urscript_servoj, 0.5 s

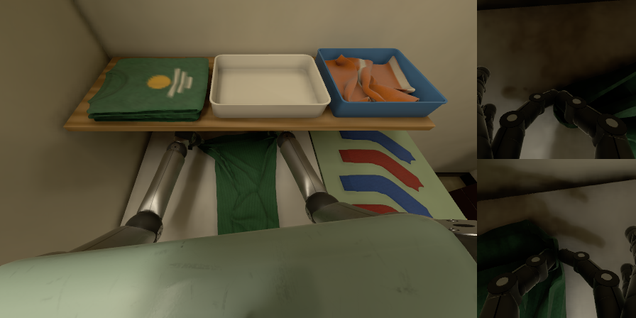R joints 20 8 -11 74 9 -66 102, 690 -281 790, 48 -17 -86, -20 -98 8, 0, tips 0 -9 146, 23 79 144, 0 9 148, -23 81 144. L joints 20 5 -17 76 -4 -64 98, 690 159 791, 52 -1 -86, -19 -98 -11, 0, tips 0 7 144, 23 -78 145, 0 -4 148, -23 -78 146. Torso joints 800. Base. Head -6 59. Camera 123 -8 1511, 51 -6 -86, -11 -99 0
servoj([0.3528, 0.1368, -0.1973, 1.2988, 0.1629, -1.1516, 1.7774]) # right
rq_move(255) # right
set_thumb([0.000, -0.009, 0.146]) # right
set_index([0.023, 0.079, 0.144]) # right
set_middle([0.000, 0.009, 0.148]) # right
set_ring([-0.023, 0.081, 0.144]) # right
servoj([0.3545, 0.0805, -0.2934, 1.3188, -0.0673, -1.1099, 1.7115]) # left
rq_move(255) # left
set_thumb([0.000, 0.007, 0.144]) # left
set_index([0.023, -0.078, 0.145]) # left
set_middle([0.000, -0.004, 0.148]) # left
set_ring([-0.023, -0.078, 0.146]) # left
set_torso([0.800])
set_base([0.000, 0.000, 0.0000])
set_head([-0.1098, 1.0255])

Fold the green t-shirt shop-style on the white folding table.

servoj([0.3339, 0.1466, -0.1425, 1.3446, 0.0593, -1.1128, 1.7118]) # right
set_thumb([0.000, 0.025, 0.122]) # right
set_index([0.023, 0.077, 0.145]) # right
set_middle([0.000, -0.040, 0.107]) # right
set_ring([-0.023, 0.078, 0.145]) # right
servoj([0.3290, 0.0957, -0.3073, 1.3865, -0.0329, -1.1240, 1.7211]) # left
rq_move(254) # left
set_thumb([0.000, -0.006, 0.137]) # left
set_index([0.023, -0.077, 0.145]) # left
set_middle([0.000, 0.023, 0.132]) # left
set_ring([-0.023, -0.077, 0.146]) # left
